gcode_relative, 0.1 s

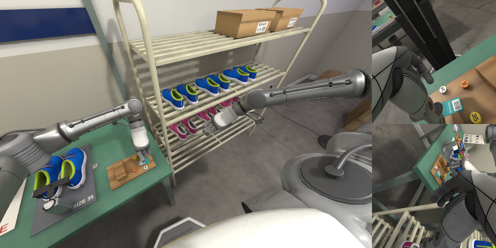R 464 -318 156, 44 8 -90, -16 99 1, 70, tips 12 8 134, 25 94 136, 6 94 136, -11 94 131. L 503 52 76, -7 11 -99, 99 13 -6, 23, tips 15 -23 122, 17 -78 123, 7 -47 80, -11 -44 71. Base. Camera 130 -33 623, 65 -26 -72, -38 -93 0

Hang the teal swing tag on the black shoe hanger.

T1 G91 G1 X0.1 Y-0.3 Z-0.1
T2 G91 G1 X0.2 Y-3.6 Z-7.4 A0.0 B0.0 C-1.3 S22.7
